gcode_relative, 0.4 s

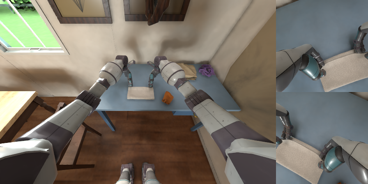R 712 -125 859, -70 18 -69, 70 2 -71, 14, tips 22 41 153, 30 77 155, 6 75 154. L 720 71 862, -69 -22 -69, -70 -3 72, 14, tips 21 -41 153, 29 -76 154, 6 -75 154. Base. Head 0 52. Camera 99 0 1543, 62 0 -79, 0 -100 0

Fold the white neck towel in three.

T1 G91 G1 X21.6 Y-0.1 Z11.6 A0.1 B-3.4 C0.0 S22.8
T1 M100 (thumb) 0.5 -2.2 0.1
T1 M100 (index) -1.0 2.0 -0.2
T1 M100 (middle) 0.0 3.1 0.3
T2 G91 G1 X21.1 Y-0.1 Z11.3 A0.0 B-3.8 C-0.2 S22.9
T2 M100 (thumb) 0.3 4.0 -0.2
T2 M100 (index) 0.6 -2.5 0.3
T2 M100 (middle) 0.0 -2.8 0.0
